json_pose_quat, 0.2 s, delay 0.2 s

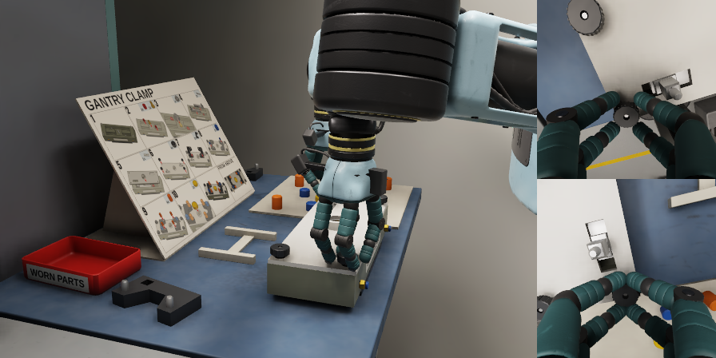R 426 -144 77, 0 0 -100, 98 -20 0, 0, tips 19 -7 128, 19 7 127, -19 6 127, -19 -7 128. L 329 146 77, 0 0 -100, -34 -94 0, 13, tips 18 15 131, 19 -14 131, -19 -15 131, -19 15 131. Base. Camera 200 834 370, 32 -91 -26, -94 -33 0
{"right": {"position": [0.426, -0.144, 0.077], "rotation": [0.001, -0.776, -0.631, 0.000], "gripper": 0.000, "thumb": [0.019, -0.007, 0.128], "index": [0.019, 0.007, 0.127], "middle": [-0.019, 0.006, 0.127], "ring": [-0.019, -0.007, 0.128]}, "left": {"position": [0.329, 0.146, 0.077], "rotation": [0.000, 0.985, -0.175, -0.001], "gripper": 0.013, "thumb": [0.018, 0.015, 0.131], "index": [0.019, -0.014, 0.131], "middle": [-0.019, -0.015, 0.131], "ring": [-0.019, 0.015, 0.131]}, "base": [0.000, 0.000, 0.000]}

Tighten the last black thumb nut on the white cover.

{"right": {"position": [0.426, -0.145, 0.077], "rotation": [0.001, -0.535, -0.845, 0.001], "gripper": 0.018, "thumb": [0.018, -0.018, 0.132], "index": [0.019, 0.016, 0.132], "middle": [-0.019, 0.015, 0.131], "ring": [-0.019, -0.015, 0.131]}, "left": {"position": [0.330, 0.146, 0.077], "rotation": [0.000, 0.949, 0.316, 0.003], "index": [0.019, -0.014, 0.132], "middle": [-0.019, -0.015, 0.132], "ring": [-0.019, 0.014, 0.131]}}
